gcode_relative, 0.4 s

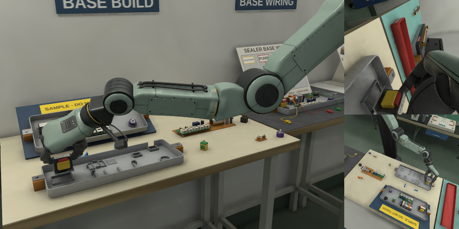R 506 696 71, 65 -4 -76, 10 99 3, 26, tips 20 24 148, 20 84 150, 8 54 76, -13 52 68. Base. Camera -296 868 439, 79 -53 -31, -56 -83 -2

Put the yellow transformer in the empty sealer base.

G91 G1 X0.3 Y5.6 Z-10.6 A0.0 B0.0 C0.0 S11.3
